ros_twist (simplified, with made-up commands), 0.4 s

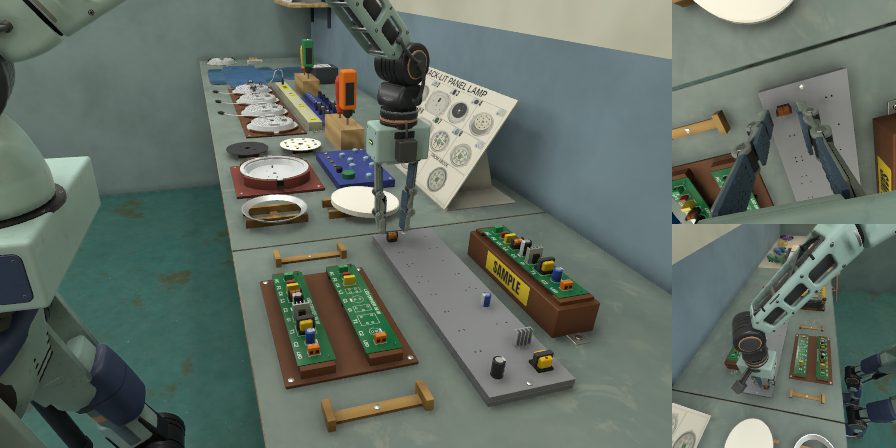R 581 206 60, 0 0 -100, 100 5 0, 33. Base. Camera 305 -591 467, 18 88 -45, 98 -20 0

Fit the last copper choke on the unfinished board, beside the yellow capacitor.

twist: {linear: {x: 0.000, y: 0.000, z: -0.033}, angular: {x: 0.00, y: 0.00, z: 0.00}}
gripper: {position: 0.033}
cmd_vel: {linear: {x: 0.000, y: 0.000}, angular: {z: 0.000}}
